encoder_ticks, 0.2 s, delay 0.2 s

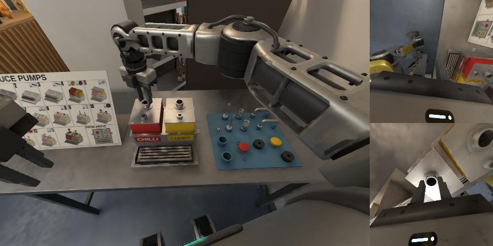R joints 93 1 -96 52 -84 87 95, 545 1 942, 0 0 -100, -70 -71 0, 32. L joints 115 62 -94 138 -69 93 -36, 280 200 1031, 0 0 -100, 92 -38 0, 22. Torso joints 396. Base. Head -17 49. Camera 115 -23 1266, 63 -19 -75, -29 -96 0
3104,2061,957,2639,1092,3041,3132,32,3360,2749,975,3616,1269,3107,1635,22,396,0,0,2048,1853,2602

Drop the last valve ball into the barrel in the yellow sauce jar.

3144,2119,973,2714,1109,3074,3175,32,3360,2749,975,3616,1269,3107,1635,22,396,0,0,2048,1853,2602
